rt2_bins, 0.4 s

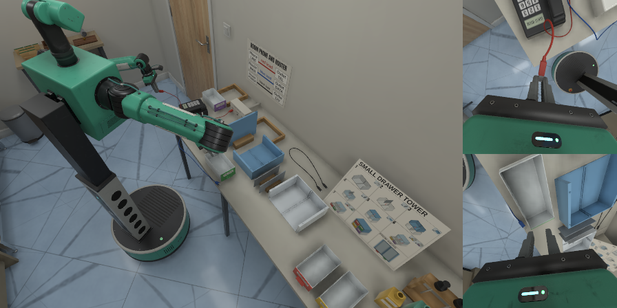R 300 -478 180, 8 -42 -90, 82 -49 30, 25. L 515 129 216, 8 -15 -98, -89 -45 -1, 7. Base. Camera -351 -1015 1190, 53 35 -77, 53 -85 -2

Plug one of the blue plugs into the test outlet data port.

0 81 104 78 135 159 156 196 128 128 128 128 128 128 255 128 128 128
